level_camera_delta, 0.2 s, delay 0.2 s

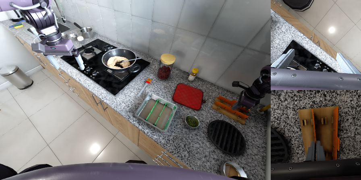R 588 580 323, -1 100 0, 63 1 78, 2. L -305 331 399, 0 100 0, -100 0 5, 110. Base. Camera 633, 0 79 62, 100 0 0

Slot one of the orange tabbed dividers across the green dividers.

R499480501500500500498 L500500500500500500500 B500500500
